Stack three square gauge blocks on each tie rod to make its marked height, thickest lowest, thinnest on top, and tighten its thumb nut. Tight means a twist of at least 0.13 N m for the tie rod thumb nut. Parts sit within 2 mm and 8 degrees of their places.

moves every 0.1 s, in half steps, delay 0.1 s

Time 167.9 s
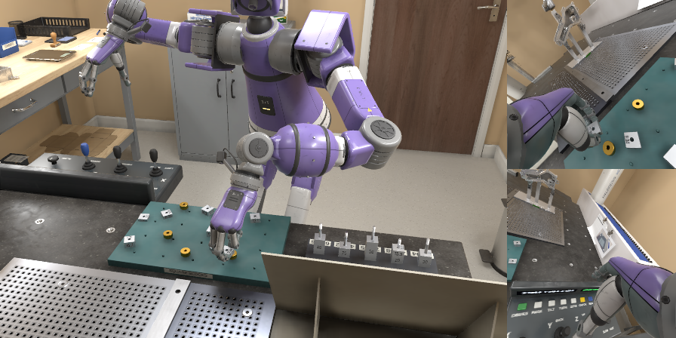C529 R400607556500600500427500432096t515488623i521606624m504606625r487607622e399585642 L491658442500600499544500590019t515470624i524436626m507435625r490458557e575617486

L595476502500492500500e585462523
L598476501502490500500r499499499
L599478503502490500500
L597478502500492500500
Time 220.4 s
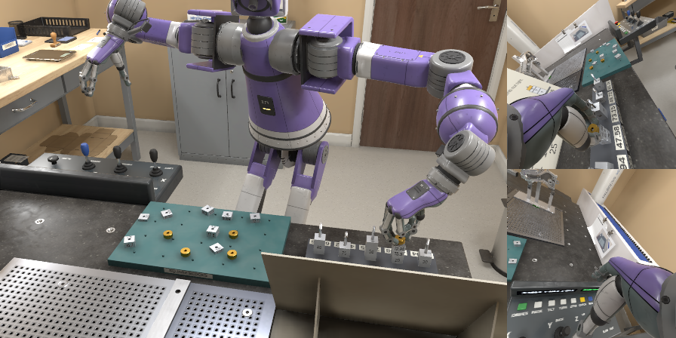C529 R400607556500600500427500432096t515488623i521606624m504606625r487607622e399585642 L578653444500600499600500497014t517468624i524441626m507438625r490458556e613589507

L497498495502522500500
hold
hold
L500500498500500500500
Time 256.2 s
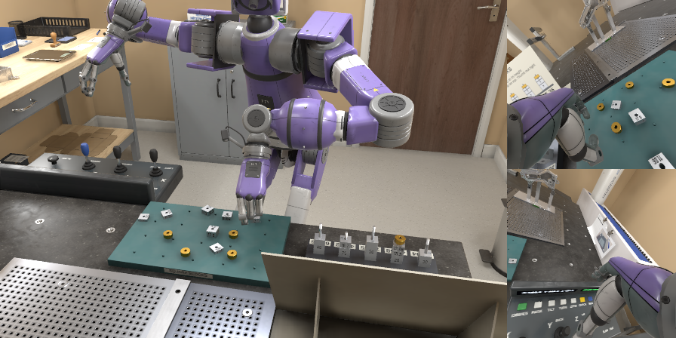C529 R400607556500600500427500432096t515488623i521606624m504606625r487607622e399584642 L491657468501600500514500599020t517477606i517429608m506456574r490460566e567605480

L402514531500498500500t500501500i500501500r500501500e392524491
L400514532t500499499i500502499r500500499e392522501
L400514532498498500500t500499500i500499500r500500501e393520509
L402514531t500499500i500499500e397516516
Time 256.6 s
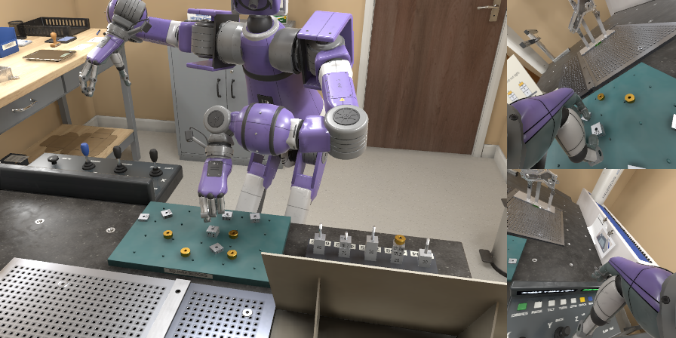C529 R400607556500600500427499432096t515488623i521606624m504606625r487607622e399584643 L469660475501600500512500599018t517477606i517431607m506457574r490460566e542610480

L402514531500498502500m500499501e400514521
L406512528500498502500e406510528
L406514528e407508534
L414514527498498500500e416506538
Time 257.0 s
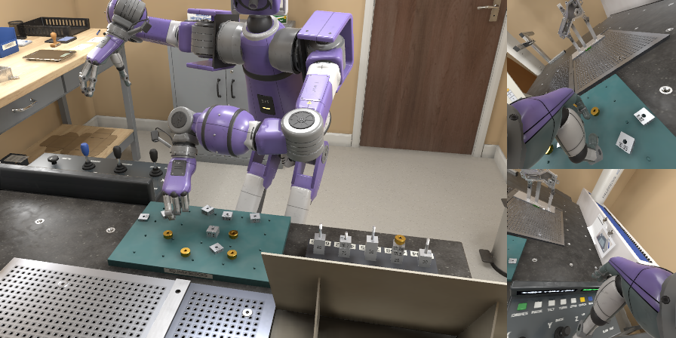C529 R400607556500600500427500432096t515488623i521606624m504606625r487607622e399584642 L448663482501600500511500599018t517476606i517430608m506456575r490460566e521612486

L425514524e430504537
L445514518500500502500
L462516512500500502500
L481514506
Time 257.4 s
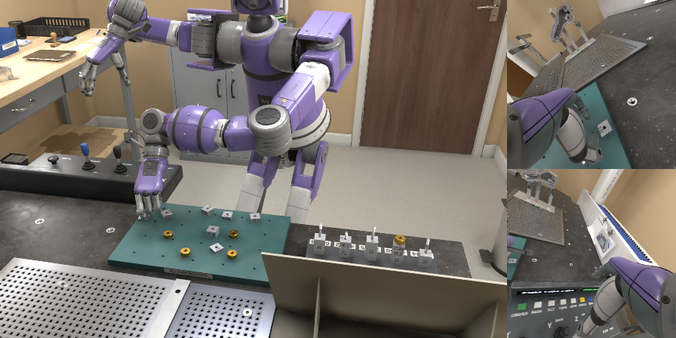C529 R400607556500600500427500432096t515488623i521606624m504606625r487607622e399584643 L433666487501600500510500600018t517476606i517430608m506456575r490460566e508613493

L492512502
L496508501
hold
L500500500
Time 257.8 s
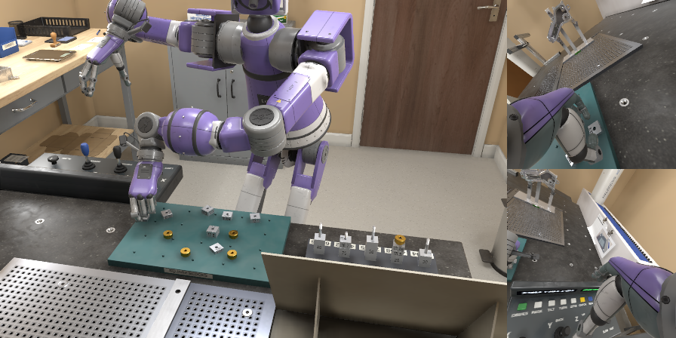C529 R400607556500600500427500432096t515488623i521606624m504606625r487607622e399584643 L431668487500600500510500600018t517476606i517430608m506456575r490460566e507614495

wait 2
L502502500
L502506500500498500500
L500508500
L500510502
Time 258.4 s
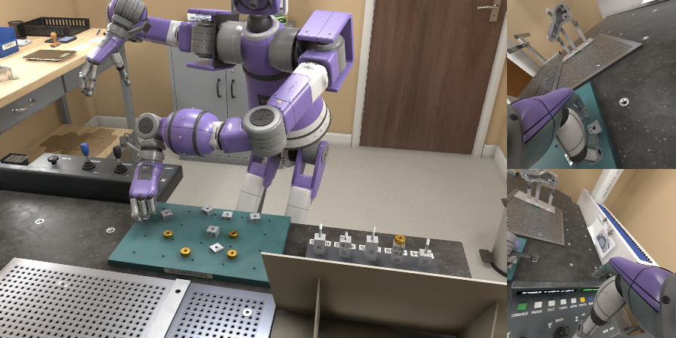C529 R400607556500600500427500432096t515488623i521606624m504606625r487607622e399584643 L432669487500600500509500600018t517476606i517430608m506456575r490460566e507615495

L500512502
L500512500
L500510500
L500510500
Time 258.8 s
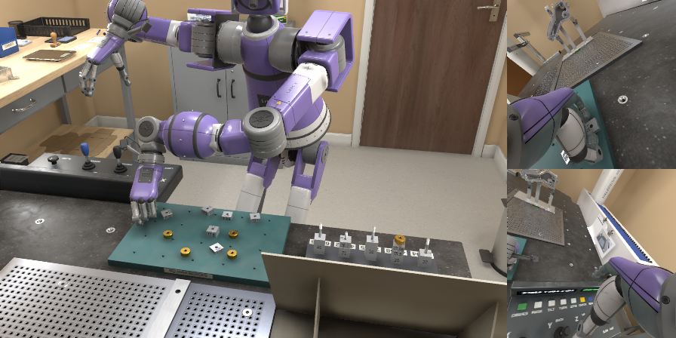C529 R400607556500600500427500432096t515488623i521606624m504606625r487607622e399584643 L432672488500600500509500600018t517476606i517430608m506456575r490460566e507616495

L500510500
L500500500
hold
hold
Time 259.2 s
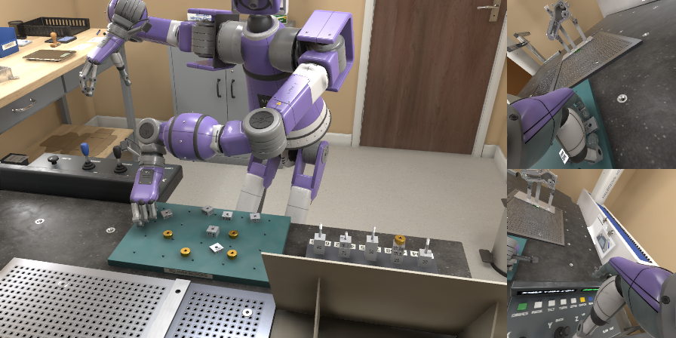C529 R400607556500600500427500432096t515488623i521606624m504606625r487607622e399584643 L432672488500600500509500600018t517476606i517430607m506456575r490460566e507616495

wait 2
Li499500501
Lt501497500i500503501
Lt501495500i501504500
L500500500i501505500
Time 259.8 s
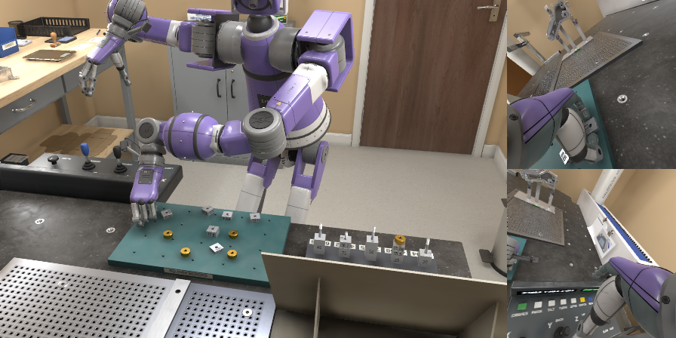C529 R400607556500600500427500432096t515488623i521606624m504606625r487607622e399584643 L432672487500600500509500600015t517474606i517432608m506456575r490460566e507616495

Li500505500
L500500500t500498500i500505500
Lt500502500i500501500
Lt500500499i501502499m500500498r500500499
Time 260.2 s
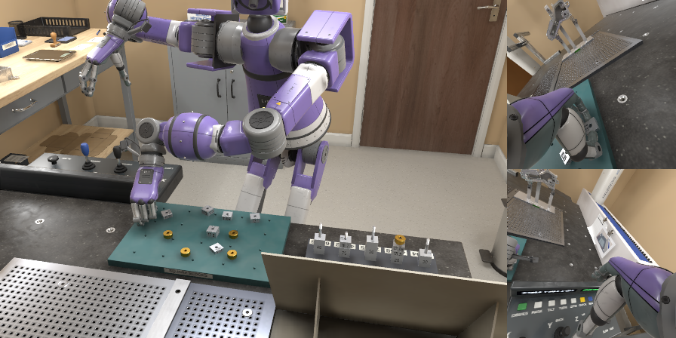C529 R400607556500600500427500432096t515488623i521606624m504606625r487607622e399584643 L432672487500600500509500600011t517472607i518436608m506456575r490460566e507616495

Lt500497498i501504498m500500497r500500497
Lt500495498m500500497
Lt500494498i500506498m500500497r500500497
Lm500500497r500500497
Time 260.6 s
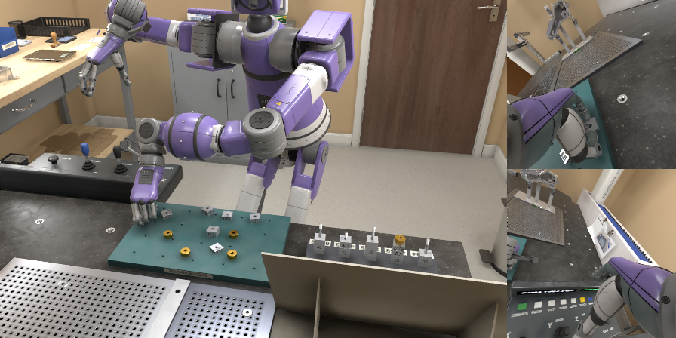C529 R400607556500600500427500432096t515488623i521606624m504606625r487607622e399584643 L432672487500600500509500600010t518471606i518436607m506456571r490460563e507616495

Li501507498m500500497
Lt500495498m500500497r500500497
L502498500i501507497m500500497r500499497
L506490499
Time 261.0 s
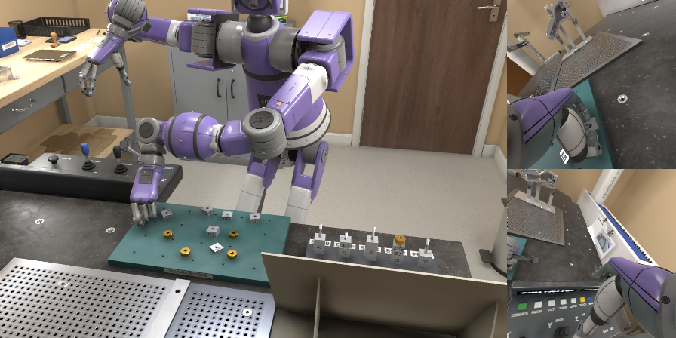C529 R400607556500600500427500432096t515488623i521606624m504606625r487607622e399584643 L432672487500600500509500600010t518471606i518436608m506456567r490459560e508616495

L513482495m500500497r500499497
L532476489
L557476482500502500500m500500497r500499498
L578476475
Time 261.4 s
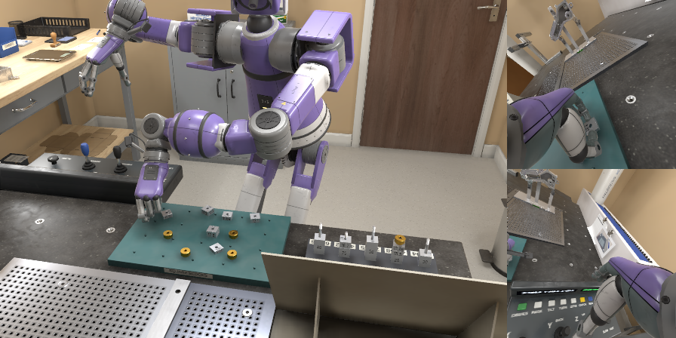C529 R400607556500600500427500432096t515488623i521606624m504606625r487607622e399584643 L439667485500600500509500600010t518471606i518436608m506456564r490458557e515615490

L594478470e591488456
L598482471502502500500e597484459
L600482470e602484468
L602480468500502500500e605484475
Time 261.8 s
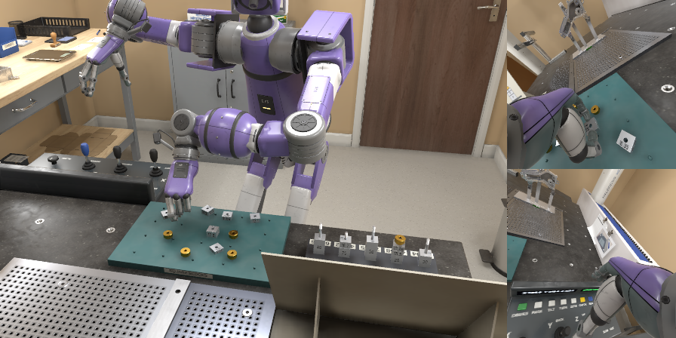C529 R400607556500600500427500432096t515488623i521606624m504606625r487607622e399584643 L460663478499600500511500599010t518471606i518436608m506456563r490458556e536613482

L601480466e607480483
L603482468502502498500e609478491
L600480468502502498500e608476499
L598480469e608472507
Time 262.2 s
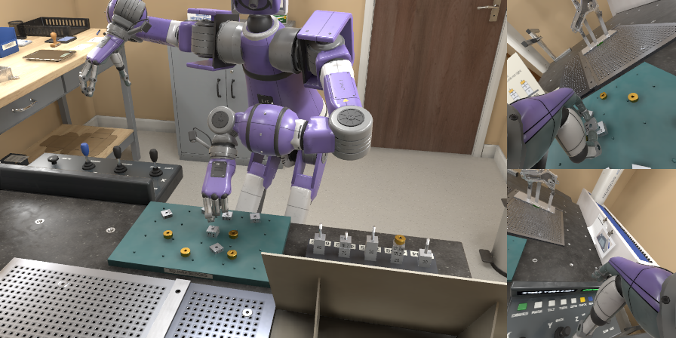C529 R400607556500600500427500432096t515488623i521606624m504606625r487607622e399584643 L482658471499600500512500599010t518471606i518436608m506456563r490458556e560608479

L600480468500502500500
L598482469
L600482468502502500500
L602480468
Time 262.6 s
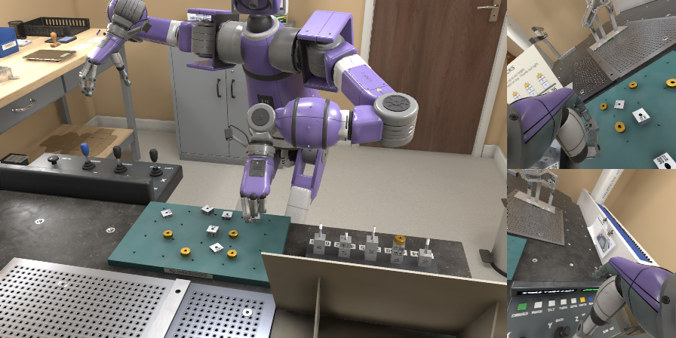C529 R400607556500600500427500432096t515488623i521606624m504606625r487607622e399584643 L504654464499600500514500599010t518471606i518436608m506456563r490458556e584601485

L600480468500502498500
L598480469
L600482468500502500500
L600484468
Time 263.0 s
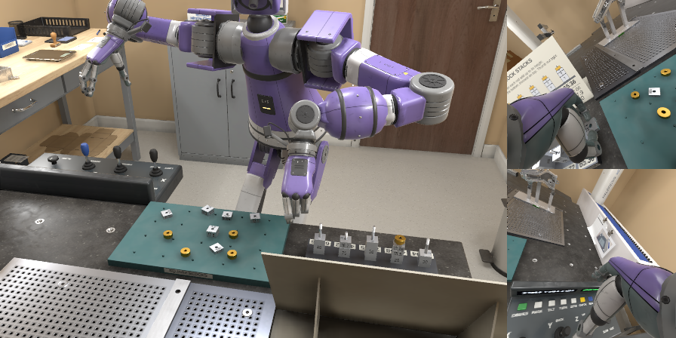C529 R400607556500600500427500432096t515488623i521606624m504606625r487607622e399584643 L527650457500600500516500599010t518471606i518436608m506456563r490458556e605593498

L598488469500502500500
L594494470
L578506475
L557518482500500500500
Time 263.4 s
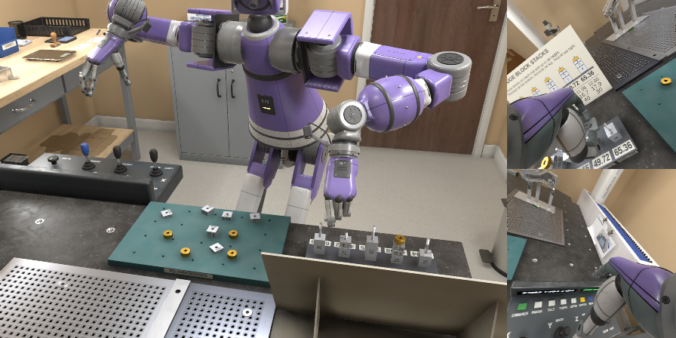C529 R400607556500600500427500432096t515488623i521606624m504606625r487607622e399584643 L546649450500600500517500599010t518471606i518436608m506456563r490458556e616586512

L535524490
L515520495
L506514499
hold
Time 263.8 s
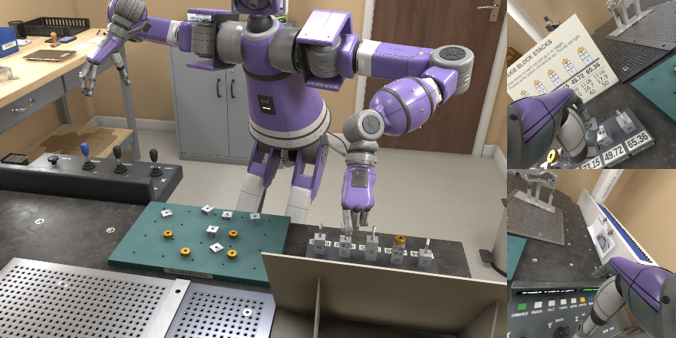C529 R400607556500600500427500432096t515488623i521606624m504606625r487607622e399584643 L551653449500600500517500599010t518471606i518436608m506456563r490458556e617585514

L500502500
L500500500500502500500
hold
hold
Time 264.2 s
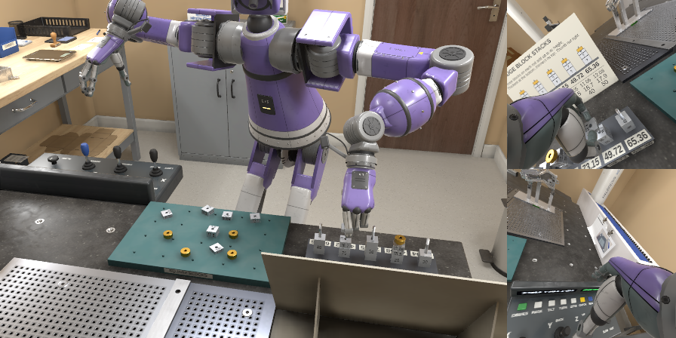C529 R400607556500600500427500432096t515488623i521606624m504606625r487607622e399584643 L551653449500600500518500598010t518471606i518436608m506456563r490458556e617585514

L500502500
L498506500
L498508500
L500510500
L500512500
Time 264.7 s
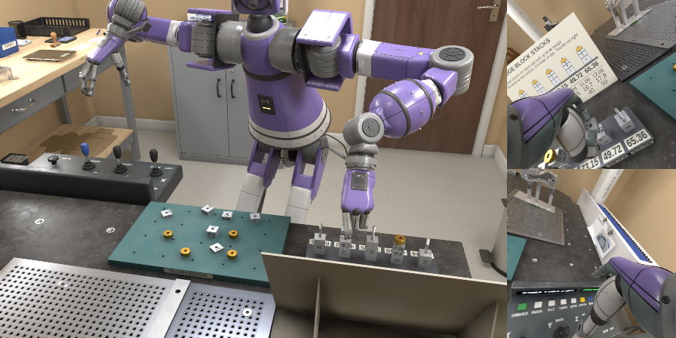C529 R400607556500600500427500432096t515488623i521606624m504606625r487607622e399584643 L551654449500600500518500598010t518471606i518436608m506456563r490458556e617586513

L500512500
L500510500500502500500
L500510500
L500510500
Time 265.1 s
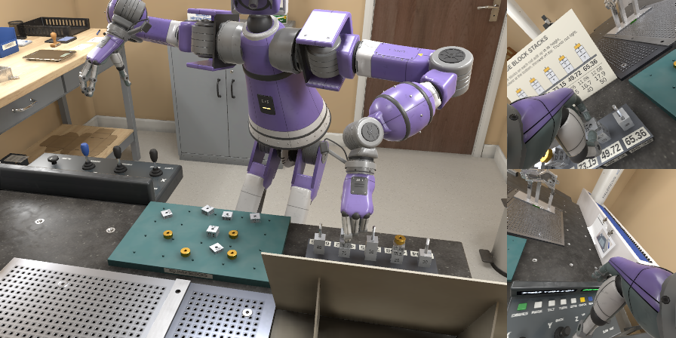C529 R400607556500600500427500432096t515488623i521606624m504606625r487607622e399584643 L551657449500600500518500598010t518471606i518436608m506456563r490458556e616586513

L500512500
L500512500
L500512500
L500510500
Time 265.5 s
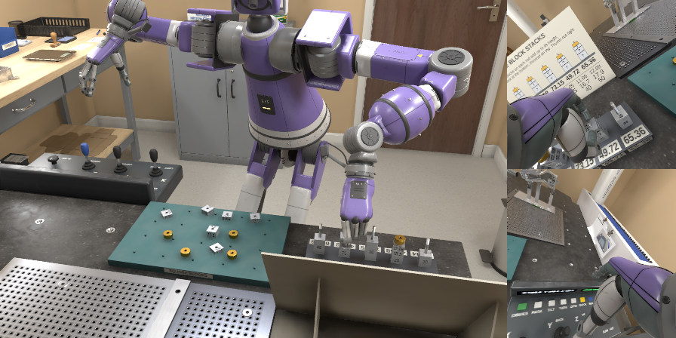C529 R400607556500600500427500432096t515488623i521606624m504606625r487607622e399584643 L551660449500600500518500598010t518471606i518436608m506456563r490458556e616587512

L500508500
L500508500
L500500500
hold
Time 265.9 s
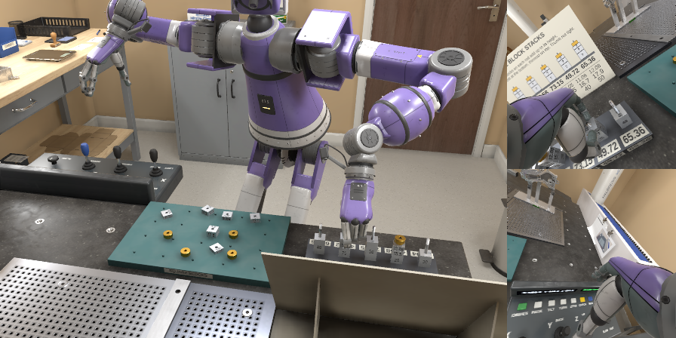C529 R400607556500600500427500432096t515488623i521606624m504606625r487607622e399584643 L551660449500600500518500598010t518471606i518436608m506456563r490458556e616587512

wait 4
L500500500t500498499i501504498
L500498500t499500500i500501500
Lt500501500i500499500
L500498500t500502500i500498500
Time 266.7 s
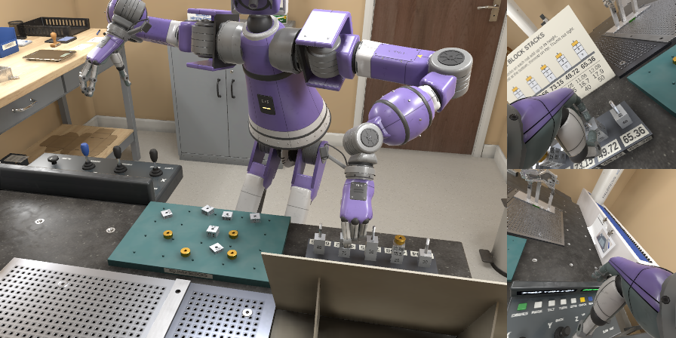C529 R400607556500600500427500432096t515488623i521606624m504606625r487607622e399584643 L551660449500600500518500598011t517471606i517435608m506456563r490458556e616587512

L500490500t500503500i500497500
L500478500t500504501i500497500
L500460500t499504500i499496500m500501504r500501504
L500450500m500500506r500501505
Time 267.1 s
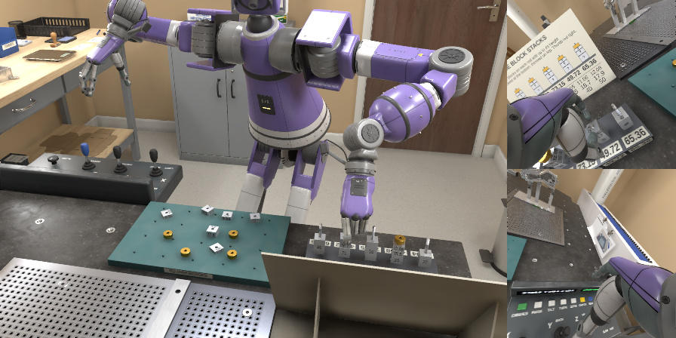C529 R400607556500600500427500432096t515488623i521606624m504606625r487607622e399584643 L551655449500600500518500598017t517476607i517432608m506456564r490458557e617586513

L500458500m500500506r500501505
L500474500m500500506r500501505
L500486500m500500505r500501505
Lm500500504
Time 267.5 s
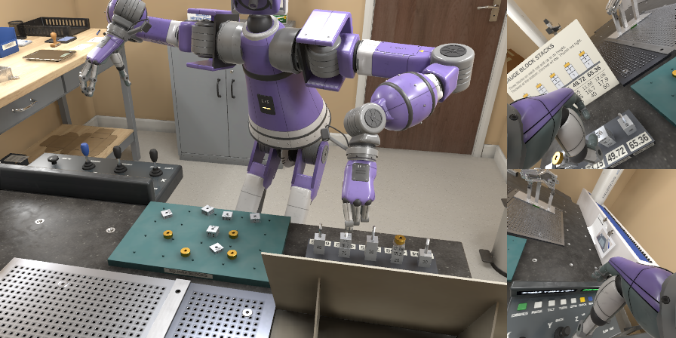C529 R400607556500600500427500432096t515488623i521606624m504606625r487607622e399584643 L551648449500600500518500598019t516477606i517430608m506457572r490460564e618584515

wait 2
Lt500500501i500499502m500500501
Lt501505509i500492510m500499512
Lt501517516i501478516m499486535
Lt501529516i504470514m499463547
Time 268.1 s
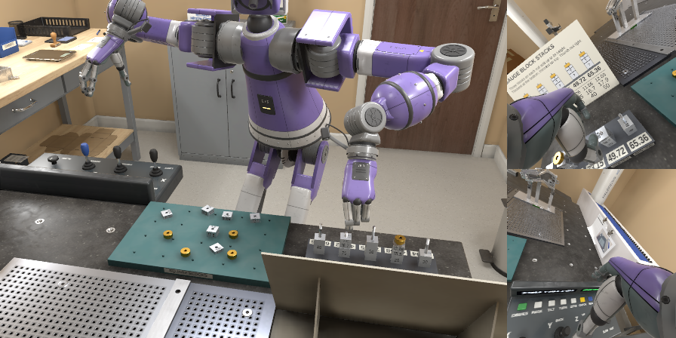C529 R400607556500600500427500432096t515488623i521606624m504606625r487607622e399584643 L551648449500600500518500598024t517479612i516425615m506457581r490460566e618584515

Lt499529508i506475506m500442538
Lt499518501i503488500m501450517
Lt498509498i504496499
Lm501489499
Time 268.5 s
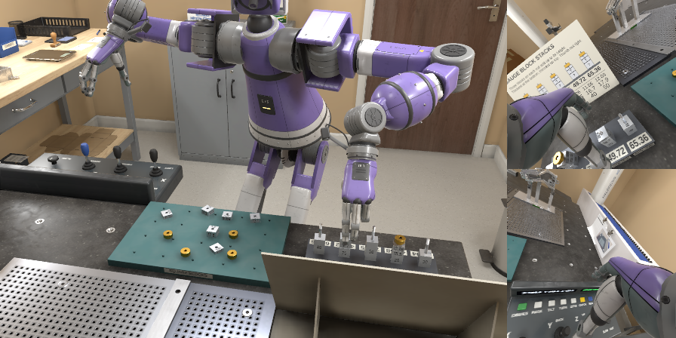C529 R400607556500600500427500432096t515488623i521606624m504606625r487607622e399584643 L551648449500600500518500598096t517510624i521396625m506400626r490460566e618584515

hold
hold
L498494500t500489502i500508501m500507500
L496488501500498500500t500483502i500514501m500512500
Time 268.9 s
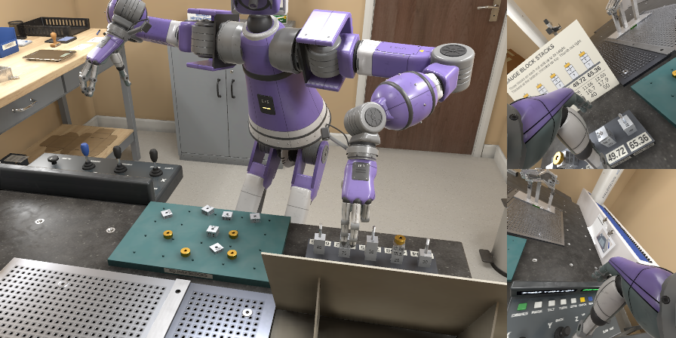C529 R400607556500600500427500432096t515488623i521606624m504606625r487607622e399584643 L551648449500600500518500598096t515512623i524395624m506394625r490460566e618584515

L488482503500496500500t500484501i500514500m500512500
L477482505500492500500t499488500i500511500m500512500
L461486510500488500500t499489500i500512500m500512500
L448494515500486500500t500487500i500513500m500512500
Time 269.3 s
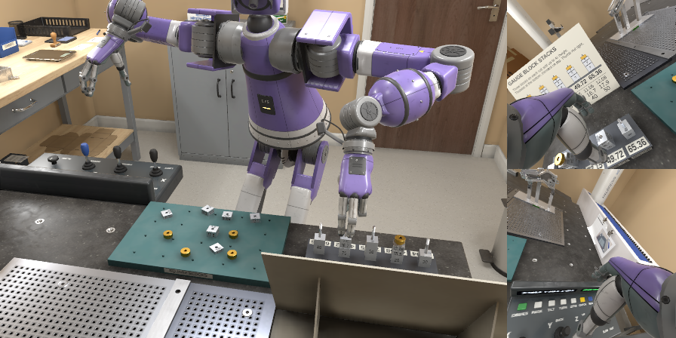C529 R400607556500600500427500432096t515488623i521606624m504606625r487607622e399584643 L547644450500600500514500599068t515494624i524412625m506409625r490460566e615586511

L436502518500482500500t500486500i500512500m500512500
L428510519500478500500t500490500i500512500m500512500
L423514523500476500500t500491500i500510500m500512500
L423514523500476498500t500498500i500505500m500505500e426538432
